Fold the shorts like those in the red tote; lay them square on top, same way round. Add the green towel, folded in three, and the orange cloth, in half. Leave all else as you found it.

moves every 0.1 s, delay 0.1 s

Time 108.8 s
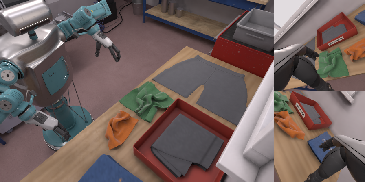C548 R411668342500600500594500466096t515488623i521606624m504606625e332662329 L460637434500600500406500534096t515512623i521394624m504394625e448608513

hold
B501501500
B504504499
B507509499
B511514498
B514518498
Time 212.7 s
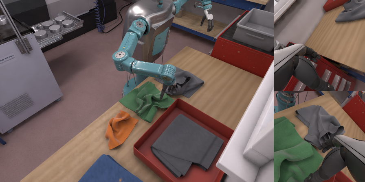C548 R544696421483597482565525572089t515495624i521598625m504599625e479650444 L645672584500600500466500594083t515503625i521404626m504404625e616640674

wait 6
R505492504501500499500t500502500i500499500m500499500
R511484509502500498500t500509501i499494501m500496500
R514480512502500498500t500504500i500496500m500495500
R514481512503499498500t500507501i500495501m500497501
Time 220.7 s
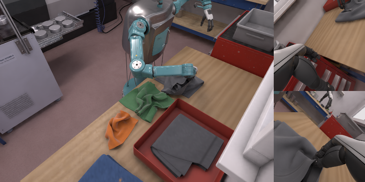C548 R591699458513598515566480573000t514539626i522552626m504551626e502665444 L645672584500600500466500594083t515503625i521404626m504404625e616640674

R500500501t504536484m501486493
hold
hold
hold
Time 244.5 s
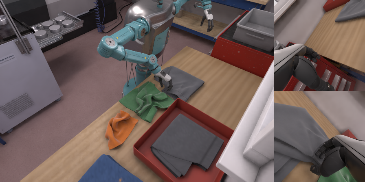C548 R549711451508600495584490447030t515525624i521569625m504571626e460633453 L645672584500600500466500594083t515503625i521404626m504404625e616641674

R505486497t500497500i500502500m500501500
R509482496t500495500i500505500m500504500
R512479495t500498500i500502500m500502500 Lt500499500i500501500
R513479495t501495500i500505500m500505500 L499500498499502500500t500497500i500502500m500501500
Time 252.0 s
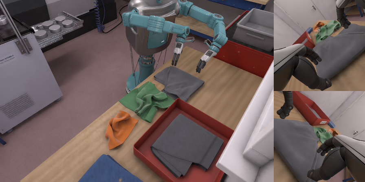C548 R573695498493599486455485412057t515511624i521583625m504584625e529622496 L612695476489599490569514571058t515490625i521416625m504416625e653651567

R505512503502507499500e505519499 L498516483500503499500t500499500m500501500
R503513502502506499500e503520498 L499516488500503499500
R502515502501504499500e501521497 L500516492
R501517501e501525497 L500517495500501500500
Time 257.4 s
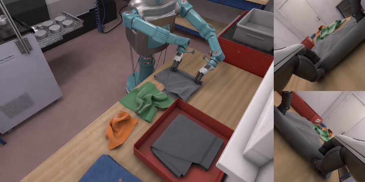C548 R574713497482594471449466421006t518541622i522562625m504562624e540643501 L609713465475594477569534564003t517457621i522439625m504438625e640668560

Ri498481493 L500502500t501481491
Lm500509496
Ri499480493 L500502499t501480491
hold
Ri499480492 Li499520492
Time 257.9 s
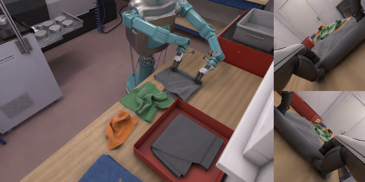C548 R574713497482594471449466421005t518541622i522561625m504561625e540643501 L609713466475594477569534564003t517457621i521439625m503438625e640668560

Rt500522490m501491496
R500501500 L500501499m501509496
R499494499e498492498 L498494497
R497486498502500500500e496484496 L497486495
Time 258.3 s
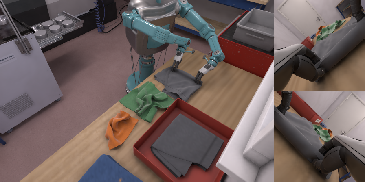C548 R574713497482594471449466421005t518541622i520561625m505561625e540643501 L609713465475594477569534564003t517457622i520439625m504439625e640668560

R496480497e494480495 L495479495
R496477496e493480495 L495477496501500499500
R496477496e493480496 L497477496
R497478496501500499500e493479497 L497477496
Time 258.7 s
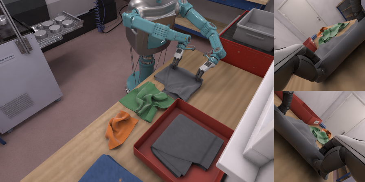C548 R572704496483594472449467420005t518541622i519561625m505560625e538636500 L607705464476595478569533564003t517457622i520439625m504439625e641664558

R497477497e493481497 L497477496
R497476497e493481498 L497477497
R497477497e493481499 L498477497501500499500
R498476498501500500500e493480500 L498476498
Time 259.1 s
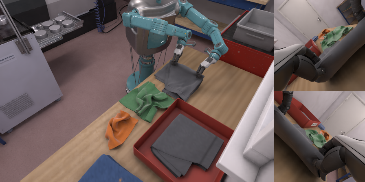C548 R571695494484595473449468420005t518541622i519561625m505560625e535628499 L606695462476595479569532564003t517457622i520439625m504439625e641659557

R499476499e493479501 L498475498
R499476499501500500500e494480502 L499475499
R500475500e494480503 L500475499501500500500
R500474500e494480504 L500475500501500499500e499489498
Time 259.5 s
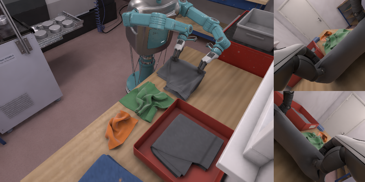C548 R570685494484595474449470419005t518541622i519561625m505560625e532619499 L605685461477595479570531565003t517457622i520439625m504439625e641653555

R500474500501500500500e493480504 L500474500e500483498
R500475500e493480505 L500475500
R500474500501500499500e492480505 L501473499501499499500
R500473500e492480506 L500473500
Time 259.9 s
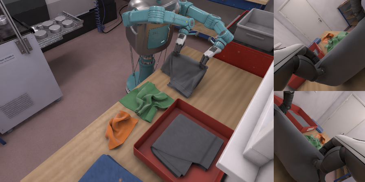C548 R570674494485596475449471419005t518541622i519561625m505560625e529611501 L605674461478596480570530565003t517457622i520439625m504439625e641646554

R499472500501501500500e492480507 L500473500
R500472500e492479509 L500473500
R500472500501500500500e491476512 L500472500501500499500
R500472500m500491496e492475515 L500471500
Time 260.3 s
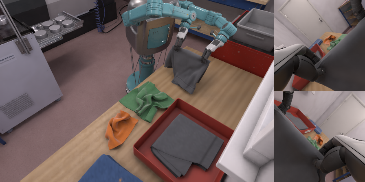C548 R570663494485596477448472419005t518541622i519561625m505560625e526602504 L606663461479596481570528566003t517457622i520439625m504439625e640640553

R500472500501500499500e492476516 L499471500
R500472500i501480492e491480513 L500471500501500499500
R500471500501500499500e491481513 L500471500
R499472500e492482514 L500472500
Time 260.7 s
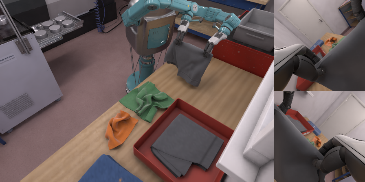C548 R570651494486597478448474418005t518540622i521561625m504560625e523593510 L606651461480596483570526566003t517457622i520439625m504439625e637632552

R499482501i498480492e495488510 L500482501
Re498496504
hold
hold
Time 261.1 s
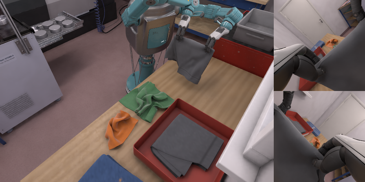C548 R570645494487597478448475418005t519540622i522561626m504560625e520588514 L605645462480597483570526566003t517457622i520439625m504439625e634627551

R500499500t500523490 L500499500
hold
hold
Rm500491496
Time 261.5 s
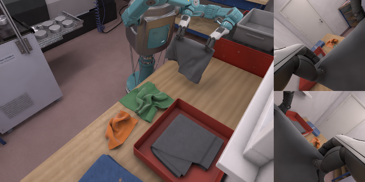C548 R570645494487597478448475418005t519540622i522561626m504560625e521588514 L605645462480597483570526566003t517457622i520439625m504439625e634627551

Rt500523489i498479491
hold
hold
hold
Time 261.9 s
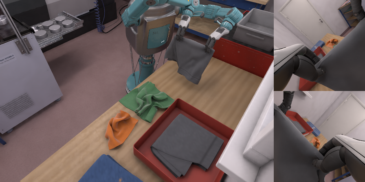C548 R570645494487597478448475418005t517541622i518561625m504560625e521588514 L605645462480597483570526566003t517457622i520439625m504439625e634627551

hold
hold
hold
hold
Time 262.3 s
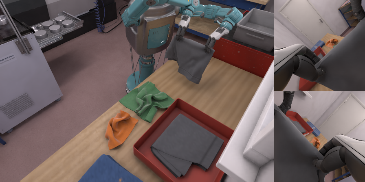C548 R570645494487597478448475418005t517541622i518561625m504560625e521588514 L605645462480597483570526566003t517457622i520439625m504439625e634627551

hold
hold
hold
hold
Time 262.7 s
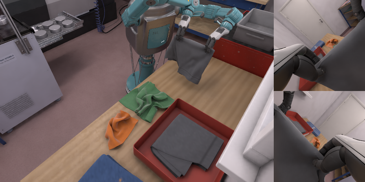C548 R570645494487597478448475418005t517541622i518561625m504560625e521588514 L605645462480597483570526566003t517457622i520439625m504439625e634627551

hold
hold
hold
hold
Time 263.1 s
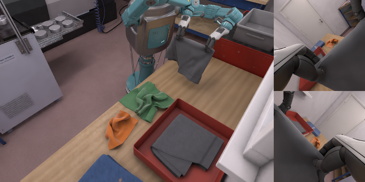C548 R570645494487597478448475418005t517541622i518561625m504560625e521588514 L605645462480597483570526566003t517457622i520439625m504439625e634627551

hold
R498496498500495500500 L504496504500495500500
R497492495499490501500 L508492508499490501500
R496490494498488501500 L509490511498488501500
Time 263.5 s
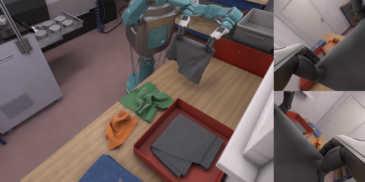C548 R570644493488597478452474416005t517541622i518561625m504559625e520588513 L607644462481597482567526569003t517457622i520439625m504439625e636627552

R497490494498488501500 L508490511498488501500
R497491493498488501500 L508491510499488501500
R497491493498488500500 L507491510499488501500
R498491493498488500500 L507491511498488501500
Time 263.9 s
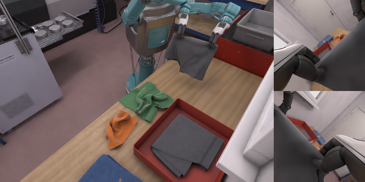C548 R569640490491596473468471410004t518541622i518561625m504559624e513585512 L610640466484596477554528579003t517457622i520439625m504439625e646626560

R498491493499488500500 L506492512498488501500
R499492493499488500500 L506492511498488501500
R499493492498488500500e483497497 L506492511498488501500
R499493492498488500500 L505493511499488501500t502479490
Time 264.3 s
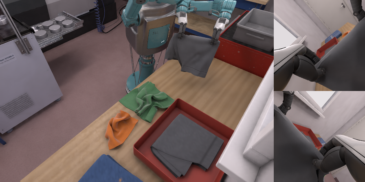C548 R568637487496595470484470406004t519541622i518561625m504559624e505584510 L613637471487595471538531587003t516457622i520439625m504439625e652624568

R499493493498489500500 L505493511499489501500
R500494493498489500500 L504493511498489501500e506488515
R501494492498489500500 L504494511498489501500
R501494492498489500500 L504494511498489500500
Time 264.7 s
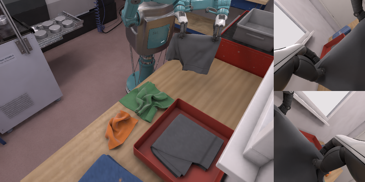C548 R569634483501594467500467406004t519541622i518561625m504558624e498584508 L615634475491594467523534591003t516457622i520439625m504439625e655620574

R501495492499489500500 L503495511499489500500
R502495493499489500500e485508489 L503495511499489500500
R502495493498489500500e486512486 L502494511499489500500
R503495492498489499500 L502495510499489500500
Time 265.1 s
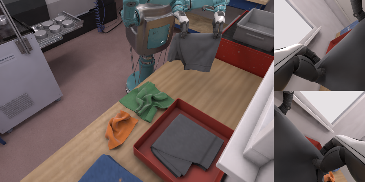C548 R569632480506594465515465408003t520541622i518561625m504558624e492586505 L617632480496593464508536593003t516457622i520439625m504439625e657616579

R503495492499489499500 L502495510498489500500
R503495492499489499500 L501495510498489500500
R503496493498489499500 L501495510498489500500
R503496492498490499500 L501496510499489500500
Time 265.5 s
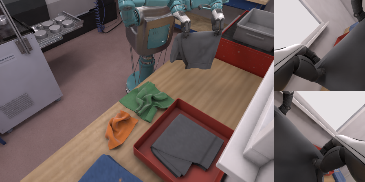C548 R571630477513593465530463412003t520541622i518561625m504558624e486590501 L618630484502592462493538592003t516457622i520439625m504439625e657613582

R504496492498490499500 L501496510499490499500
R505496493499490500500 L500496510499490499500
R505496493499490499500 L499497509499490500500
R505496493499490499500 L499497509499489500500e495489501
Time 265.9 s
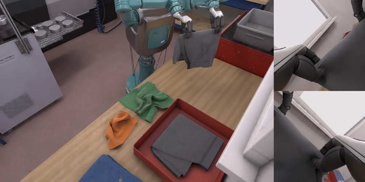C548 R573629474518592465542461418003t521541622i518561625m504557624e481593498 L618629488508592461480540589003t516457622i520439625m504439625e656611583

R505497493499489499500 L499497509499490499500
R506497494499489499500 L499496509499490499500
R505498494499491499500 L499498508499491499500
R503499496499495499500 L499499505499494500500
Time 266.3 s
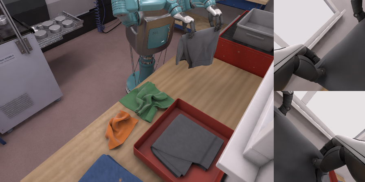C548 R576627471524591467554459426002t521542622i517561625m504557624e478597496 L618628491514591461467542585003t516457622i520439625m504439625e654607583

hold
hold
R500499500 L501499500
hold
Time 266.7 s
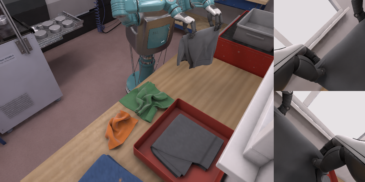C548 R576627470526591467556458428002t521542622i517561625m504557624e477598495 L618628492515591461464542583003t516457622i520439625m504439625e654606583

hold
hold
hold
hold
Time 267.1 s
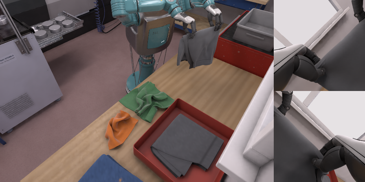C548 R576627470526591467555458428002t521542622i517561625m504557624e477598495 L618627492515591461464542583003t516457622i520439625m504439625e654606583

hold
hold
hold
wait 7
B501496501
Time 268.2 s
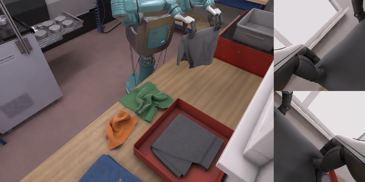C548 R576627470526591467555458428002t521542622i517561625m504557624e477598495 L618627492515591461464542583003t516457622i520439625m504439625e654606583

B503491503
B505484505
B506477507
B508471508
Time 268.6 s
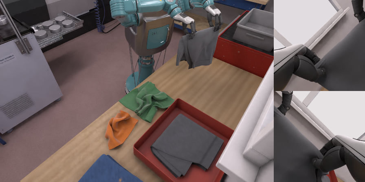C548 R575627468526591468556458428002t521542622i517561625m504557624e475598492 L617627490516591461463542583003t516457622i520439625m504439625e651606581

B510465510
B512460512
B513455514
B515450515
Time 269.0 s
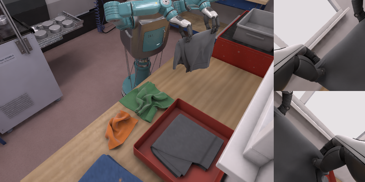C548 R568627459527591468558458430002t521542622i517561625m504557624e468598479 L609627482517591461461542582003t516457622i520439625m504439625e641606574

B516445516
B517442517
B518439518
B519436519
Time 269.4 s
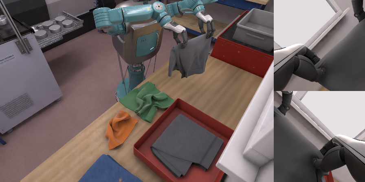C548 R558627443529591470561458433002t521542622i517561625m504557624e457598459 L598627469519591462457542580003t516457622i520439625m504439625e625606562

B520433519
B520432520
B521431521
B521431521
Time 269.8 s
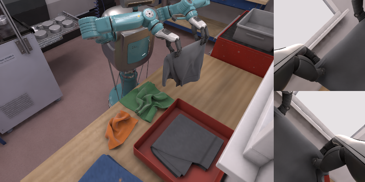C548 R546627424530591472565458437002t521542622i517561625m504557624e444598434 L584627451521591463452542577003t516457622i520439625m504439625e606606547

B521431520
B520432520
B519433520
B519436519
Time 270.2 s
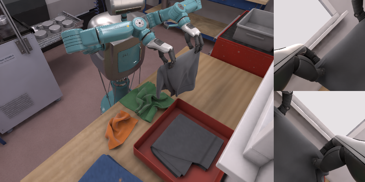C548 R535627402532591474569458441002t522542622i517561625m504557624e433598406 L572627432523591465448542574003t516457622i520439625m504439625e588606529

B518439518
B517442517
B516445516
B515450515
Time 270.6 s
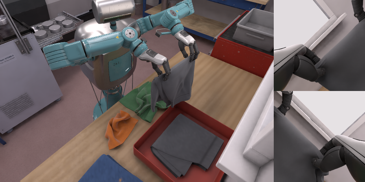C548 R527627383533591475572458445002t522542622i517561625m504557623e424598381 L562627415525591466444542571003t516457622i520439625m504439625e572606512

B513455513
B512460512
B510466510
B508472508
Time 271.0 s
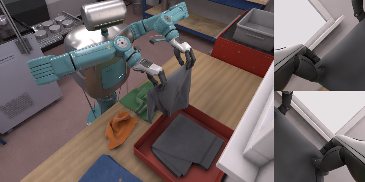C548 R521627368534591477575458448002t522542622i517561625m504557623e419598362 L555627402527591467441542569003t516457622i520439625m504439625e561606499

B506478506
B504484505
B503491503
hold
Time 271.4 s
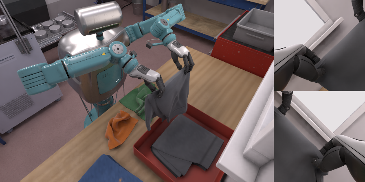C548 R519627360535591478576458449002t522542622i517561625m504556623e416598352 L551627395527591468439542567003t516457622i520439625m504439625e556606492

hold
hold
hold
hold
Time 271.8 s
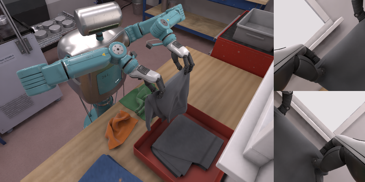C548 R519627360535591477576458450002t522542622i517561625m504556623e417598351 L551627395527591468439542567003t516457622i520439625m504439625e555606492

hold
hold
hold
hold
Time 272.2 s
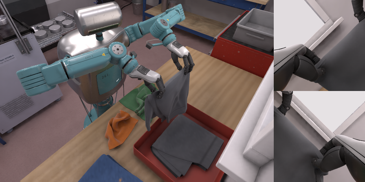C548 R519627360535591478576458450002t522542622i517561625m504556623e417598351 L551627394527591468439542567003t516457622i520439625m504439625e555606492

hold
hold
hold
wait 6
R510500492499499499500 L509500492499499499500
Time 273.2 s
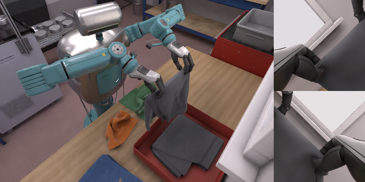C548 R519627360535591478576458450002t522542622i517561625m504556623e416598351 L551627394527591468439542567003t516457622i520439625m504439625e555606492

R520501483499499498500 L519501484498499498500
R525502478498499498500 L524503480498499498500
R524502479498499497500 L524502481497499498500
R523502481498500497500e513505500 L522501481497500497500
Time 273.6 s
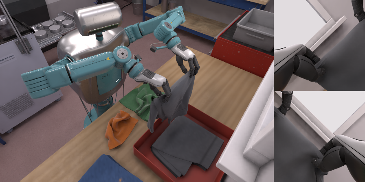C548 R525628354537590477576456451002t522542622i517561625m504556623e420601350 L558628389529590467439544566003t516457622i520439625m504439625e556608489

R522503481498500497500 L522502481497500497500
R523503481498499497500 L523504482e500505490
R522504480498499496500 L522504482497499498500e500506489
R521503481498500496500 L521503482497499497500e500507488
